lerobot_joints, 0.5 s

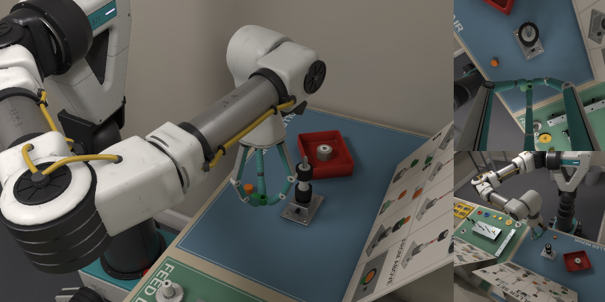R joints 94 40 -84 111 -91 95 -48, 459 -81 869, 0 0 -100, 48 -88 0, 14, tips 0 -13 199, 12 7 199, -12 7 199. Torso joints 258. Camera 705 -646 1476, -38 68 -62, 90 44 -7
{"j1.pos": 94.1, "j2.pos": 39.7, "j3.pos": -84.0, "j4.pos": 110.7, "j5.pos": -90.6, "j6.pos": 94.8, "j7.pos": -48.0, "grip.pos": 8, "thumb_x.pos": 0.0, "thumb_y.pos": -12.7, "thumb_z.pos": 198.7, "index_x.pos": 11.6, "index_y.pos": 6.7, "index_z.pos": 198.9, "middle_x.pos": -12.3, "middle_y.pos": 6.8, "middle_z.pos": 199.2, "t1.pos": 258.2}

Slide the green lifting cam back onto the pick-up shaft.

{"j1.pos": 100.5, "j2.pos": 27.8, "j3.pos": -80.7, "j4.pos": 97.7, "j5.pos": -85.3, "j6.pos": 100.4, "j7.pos": -46.7, "grip.pos": 0, "thumb_x.pos": 0.0, "thumb_y.pos": -6.8, "thumb_z.pos": 196.7, "index_x.pos": 3.9, "index_y.pos": 2.4, "index_z.pos": 196.6, "middle_x.pos": -3.0, "middle_y.pos": 1.0, "middle_z.pos": 196.0, "t1.pos": 258.1}
